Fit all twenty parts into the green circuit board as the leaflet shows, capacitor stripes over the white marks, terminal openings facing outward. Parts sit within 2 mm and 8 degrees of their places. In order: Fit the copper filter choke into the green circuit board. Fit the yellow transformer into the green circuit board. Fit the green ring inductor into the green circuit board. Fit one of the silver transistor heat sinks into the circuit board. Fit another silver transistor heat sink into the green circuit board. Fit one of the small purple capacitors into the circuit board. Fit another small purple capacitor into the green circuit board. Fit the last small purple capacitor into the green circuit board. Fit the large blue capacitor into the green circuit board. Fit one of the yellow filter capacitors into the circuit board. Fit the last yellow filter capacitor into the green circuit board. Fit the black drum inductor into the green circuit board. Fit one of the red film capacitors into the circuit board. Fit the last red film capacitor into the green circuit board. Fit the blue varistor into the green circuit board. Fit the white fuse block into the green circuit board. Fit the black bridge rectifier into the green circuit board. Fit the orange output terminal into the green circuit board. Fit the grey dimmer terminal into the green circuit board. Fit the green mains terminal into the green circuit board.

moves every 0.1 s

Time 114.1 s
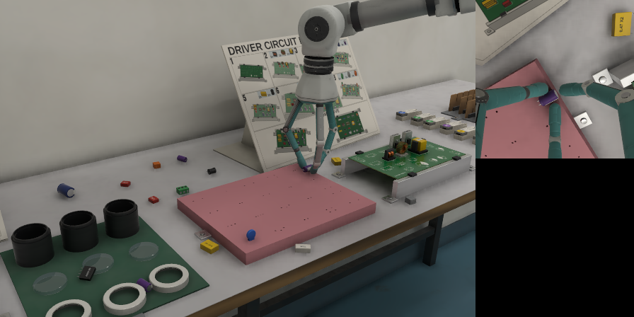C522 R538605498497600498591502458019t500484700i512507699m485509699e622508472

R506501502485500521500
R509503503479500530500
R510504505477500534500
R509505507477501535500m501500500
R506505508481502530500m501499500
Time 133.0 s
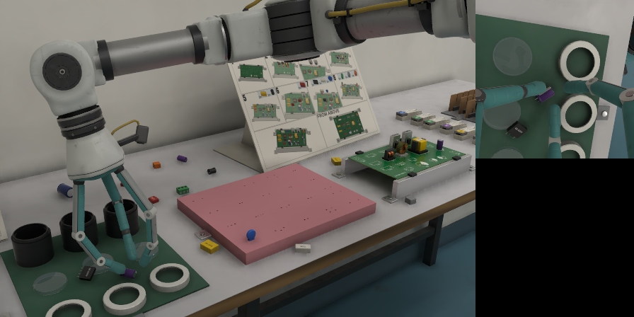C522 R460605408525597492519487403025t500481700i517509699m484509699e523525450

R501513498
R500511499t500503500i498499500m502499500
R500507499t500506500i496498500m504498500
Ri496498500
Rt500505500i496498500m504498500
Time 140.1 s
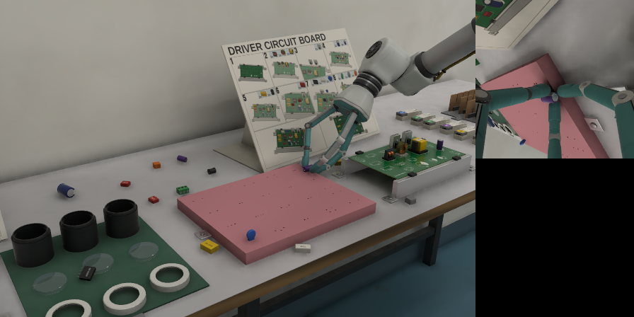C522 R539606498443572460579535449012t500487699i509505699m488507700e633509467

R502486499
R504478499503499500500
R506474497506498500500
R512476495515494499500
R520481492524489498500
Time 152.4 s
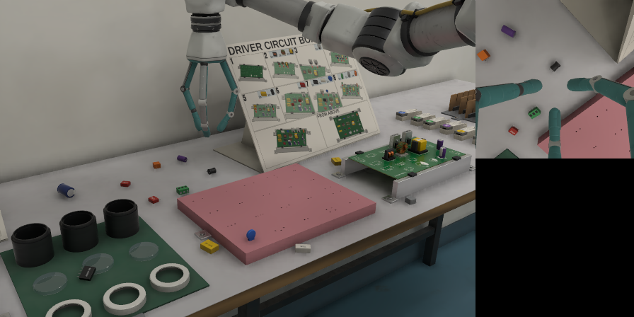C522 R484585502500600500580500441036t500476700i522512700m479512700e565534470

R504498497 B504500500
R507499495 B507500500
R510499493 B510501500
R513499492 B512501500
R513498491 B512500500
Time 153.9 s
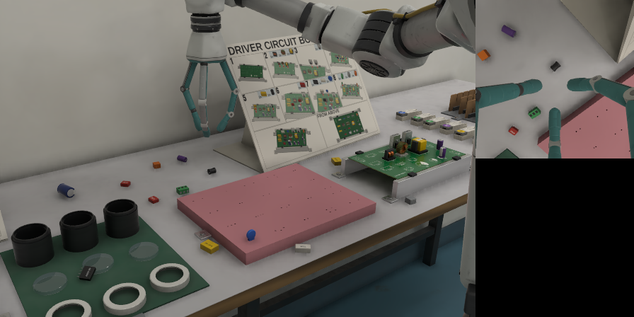C522 R483585502500600500581500441036t500476700i522512700m479512700e566536476

R494498506t500506498i493496498m507496498e494489503
R489507512t500520494i475486491m524486491e489488502
R482518520t500501499i498499499m502499499
R477525526t500512497i485492495m514492495
R474530529t500491504i511507505m489507505
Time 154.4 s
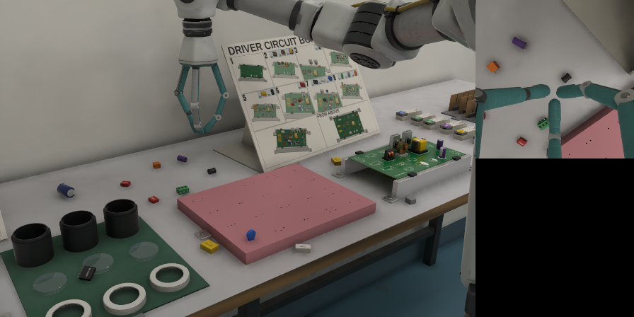C522 R478590509500600500581499441010t500486697i509505696m491505696e559533475

R474531530
R474530530t500491503m490506504
R475529529i504502501
R479524523
R485517516
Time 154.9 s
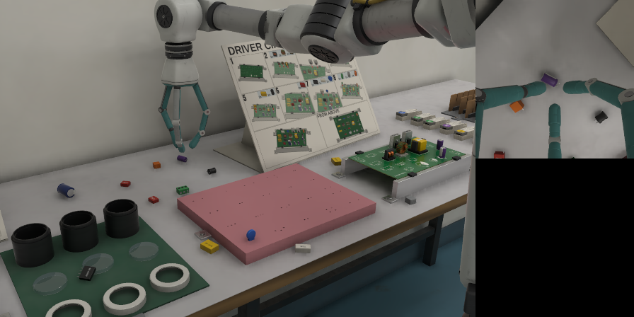C522 R466603522501600499580499441024t500481700i516509700m484509700e539528469

R493509508
hold
hold
R501498498
hold
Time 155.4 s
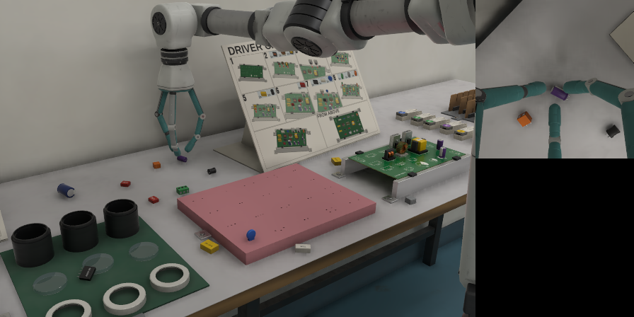C522 R464606525500600500581500441024t500481700i516509700m484509700e534525467

hold
R501503497
R501509497
R502512497
R502511497t500503500i497498500m503499500
Rt500505500i495497500m505497500
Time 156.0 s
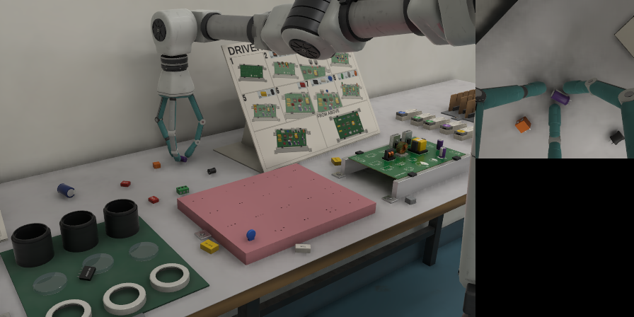C522 R464610525500600500581500441023t500482700i516509700m485509700e533526466

Rt500505500
Rt500505500i496498500m504497500
R501499497t500502499i497498499m502499499
Ri497499499m502499499
hold
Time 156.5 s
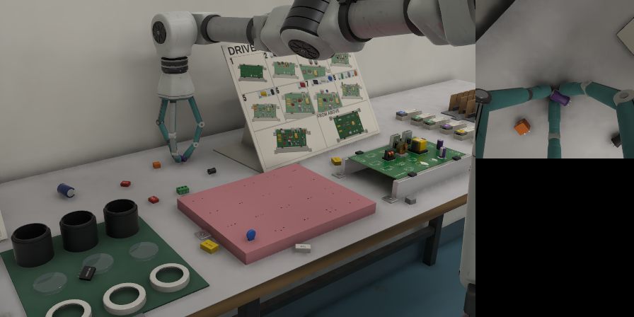C522 R464611525500600500581500441013t500488699i512506700m488506700e532526466

hold
hold
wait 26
R502491497
R502484497
R503475495
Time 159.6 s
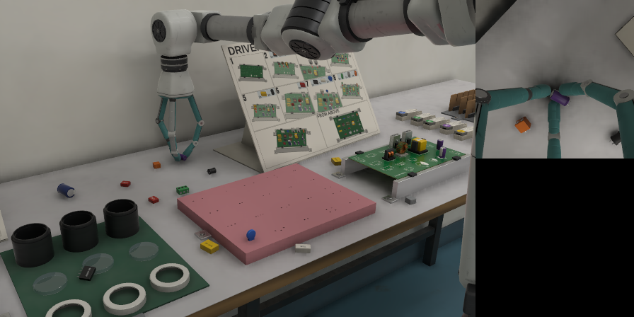C522 R464609525500600500581500441013t500488699i512506699m488506699e533526467

R505473492
R511479483
R519487473500501500500
R529494459500504500500
R537497447500508500500e564523515
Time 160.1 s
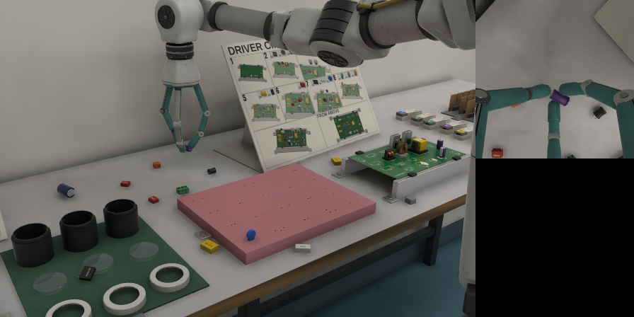C522 R468602519500600501580500440013t500488699i512506699m488506699e549532472

R541499439499516500500
R543499435498525500500
R542499434498533500500
R542498436499537500500
R544498440499541500500
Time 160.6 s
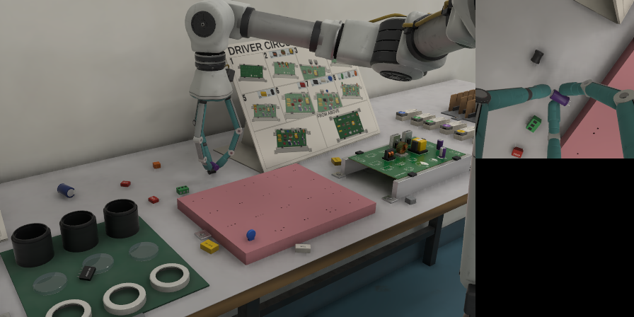C522 R485602493499600501557501418013t500488699i512506699m488506699e576539476

R547498447498544500500
R549499462498546500500
R549499478498545500500
R547498496499544500500
R545498510499541500500
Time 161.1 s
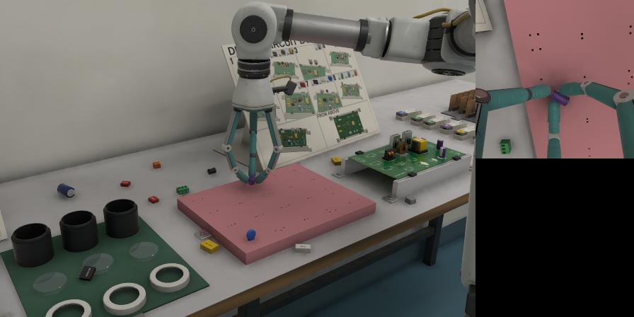C522 R508602476499600501489501401013t500488699i512506699m488506699e597536476

R541498522499538500500
R538498530499535499500
R535498535499532499500
R533498537500529500500
R532498537500528500500
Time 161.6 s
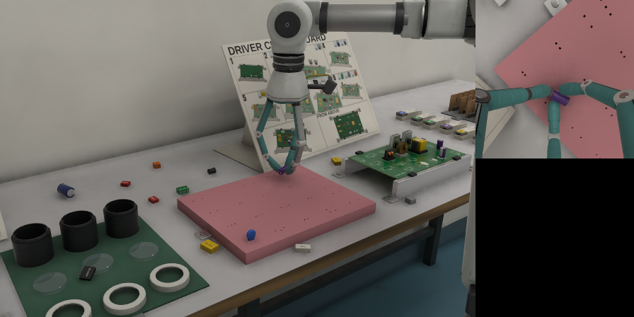C522 R525601489500600500441500419013t500488699i512506699m488506699e613523475

R531498536500527500500
R526498530500523500500
R521499523500518500500
R512498513501511500500
R506498506
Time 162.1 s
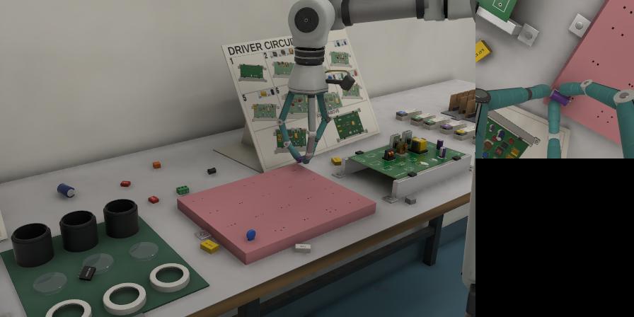C522 R535601501500600500419500441013t500488699i512506699m488506699e619513474

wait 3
R500499498
hold
R501499498
hold
hold
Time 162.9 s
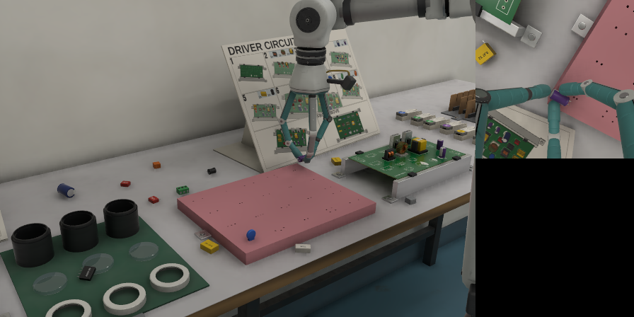C522 R536601502500600501418500443013t500488699i512506699m488506699e619513474

hold
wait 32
R500505499
R500511499
R500511499
R500506499
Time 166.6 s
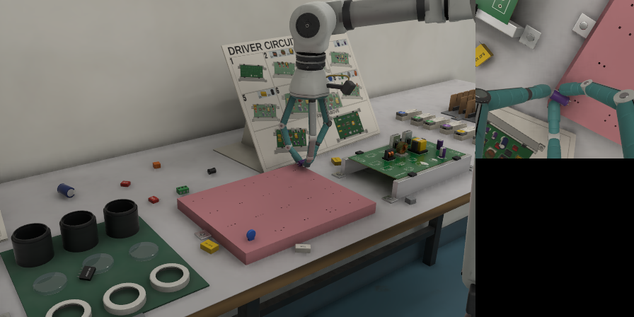C522 R536604502500600500418500443013t500488699i512506699m488506699e619514474

Rt500499500i499500499m501501499
Rt500497501i501501500m499502500
Rt500496501i502502500m498502500
R501499498499500501500
R502499499496500505500
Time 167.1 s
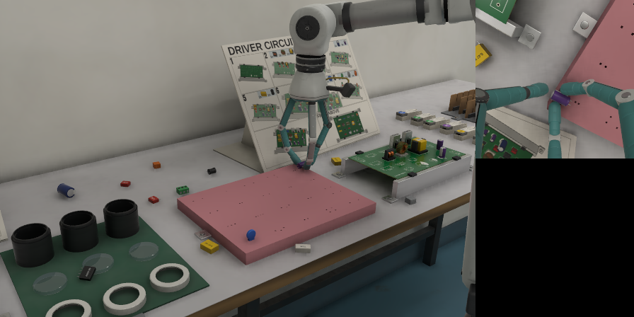C522 R536605502500600500418500443018t500484700i513508699m487508699e619514474

R503499500493500510500
R505500501488499518500
R506501502483500524500
R507502505481500528500i501500500
R508504508480501531500
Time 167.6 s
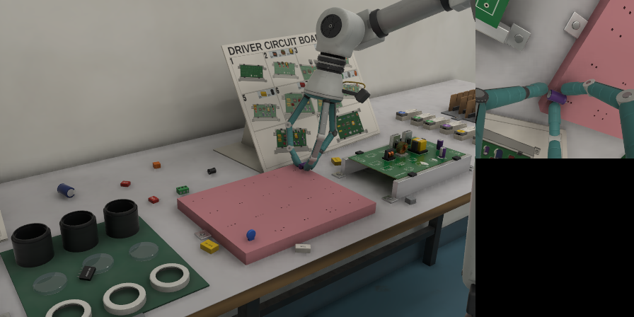C522 R536606501475595480423468445019t500484700i514508699m486508699e624499472

R508505509480502531500
R506504507483502527500
R503503504488501521500
R500500501494500513500
R500499499497500506500t500503500i498499500m501499500
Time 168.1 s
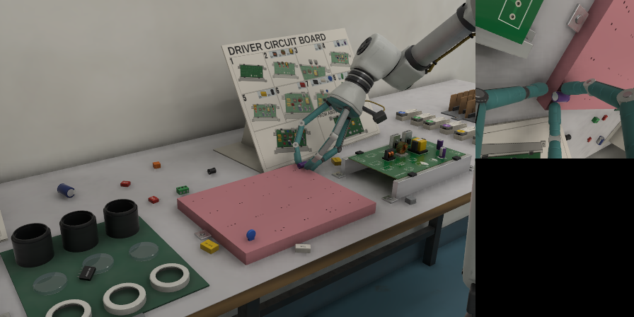C522 R536607503444573461440432458019t500484700i514508699m486508699e625503472

Rt500505500i496498500m504498500
R500498497t500505500
Rt500502500m502499500
R500498498t500501499i498499499
hold
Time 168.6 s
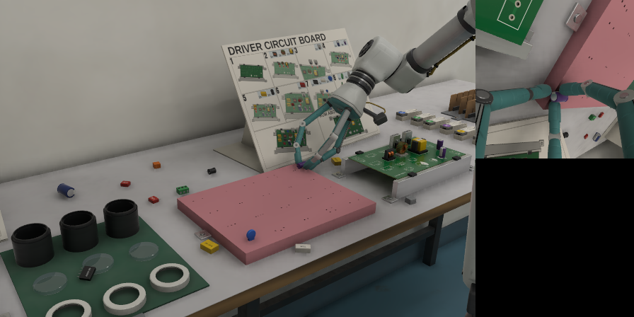C522 R536606502443572460441430459013t500488699i512506700m488507700e625503472

hold
Rm502499499
hold
hold
R500497498
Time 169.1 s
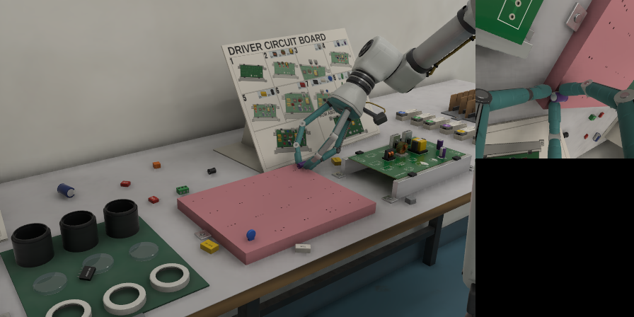C522 R536606502443572460441431459012t500489699i512506699m488506699e625503472

R501489499
R502480499501500500500
R505470498504499500500
R508466495509497500500
R515471490518492499500e513454486
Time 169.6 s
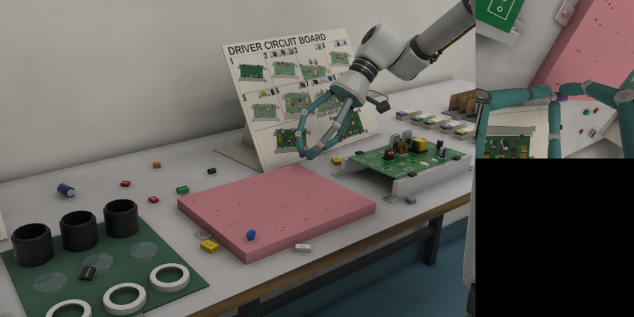C522 R537598502444574463441432455012t500489699i512506699m488506699e627494470

R522481485528486497500
R530487481538480494500
R536490478544476491500
R544489479547473488500
R550488482547471485500
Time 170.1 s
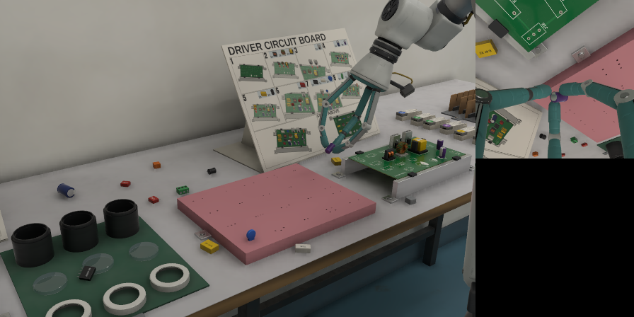C522 R551594498458591495457475414012t500489699i512506699m488506699e634467458

R558489488543472483500
R562492494538474481500
R565494499533477480500
R565496502530479480500
R564497503527480480500m501500500
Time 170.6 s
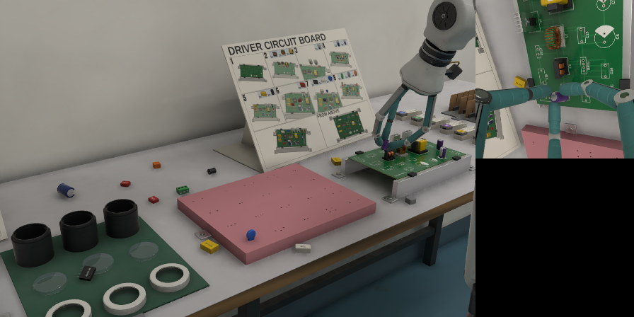C522 R580591498478591536495536407012t500489699i512506699m488506699e621442447

R561499503525482479500
R552502503521485481500
R542505503517489484500
R528511502511493490500
R517516500506496494500
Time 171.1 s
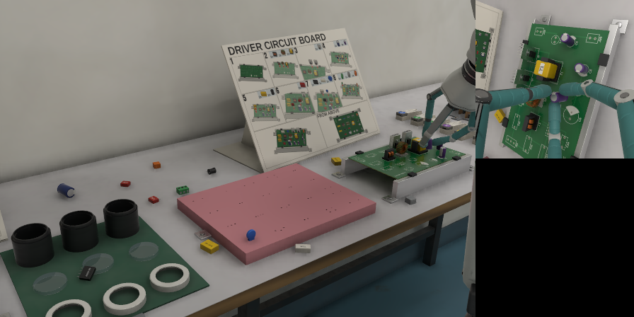C522 R601592501489582557525557422013t500489699i512506699m488507700e600443458

R507513499
hold
hold
R500499498501501500500
hold
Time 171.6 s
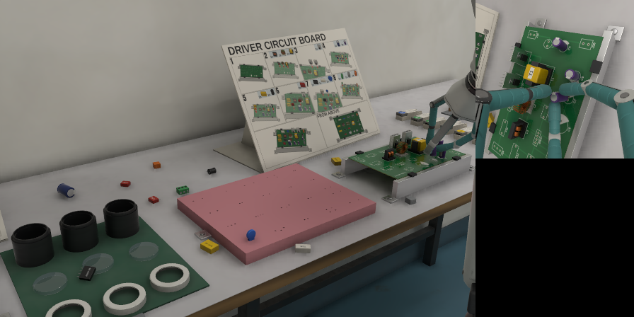C522 R604596502491580559528559425013t500489699i512506699m488507700e601448461

hold
hold
R499494499500501501500t500502499i495498498m504498498
R499491499499504501500t500503499m505497498
R499492499498509502500t500503499i494498498m506497498
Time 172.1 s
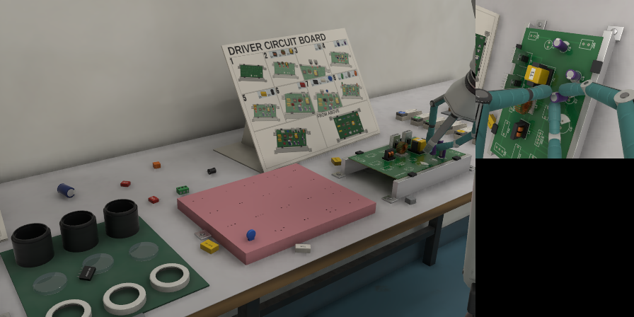C522 R604595502491580560526559424011t500489698i511506699m489506699e600447460

R499497499498515504500
R499501499498520505500e496500501
R499503499498522505500
R500502499498520504500
R500501499499516503500
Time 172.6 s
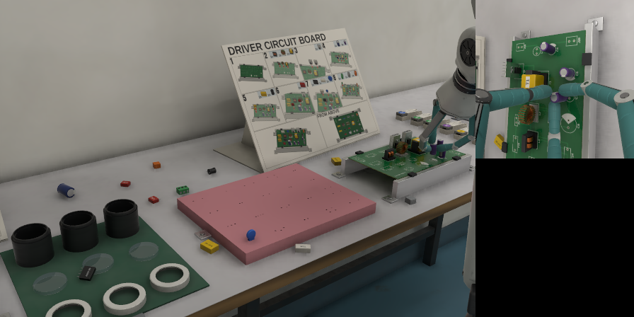C522 R604595502502582558501558418011t500489698i511506699m489506699e597445460

hold
R500500498500504501500
hold
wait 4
R500498499
R500498500
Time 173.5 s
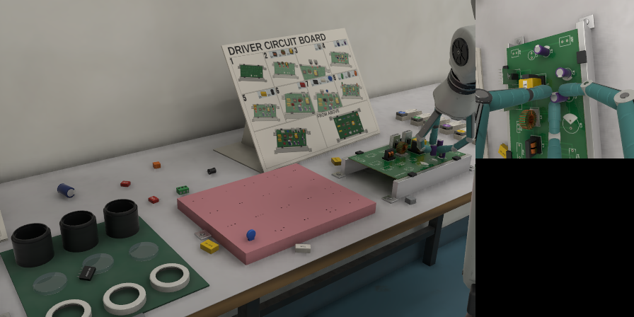C522 R604596502506582557494557418011t500489698i511506699m489506699e597445460

hold
hold
hold
R500501498499502499500
R500503498498503499500
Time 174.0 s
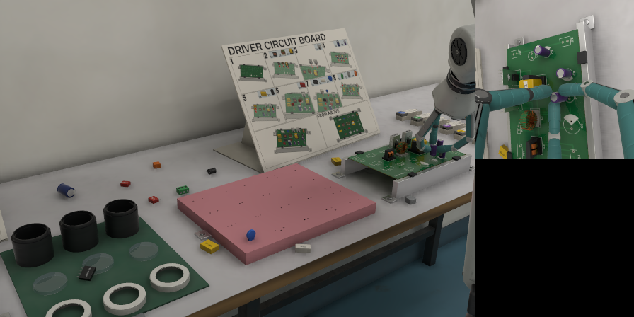C522 R604596502507582556493557418011t500489698i511506699m489506699e596445460

hold
hold
hold
hold
Ri495497498m506499498
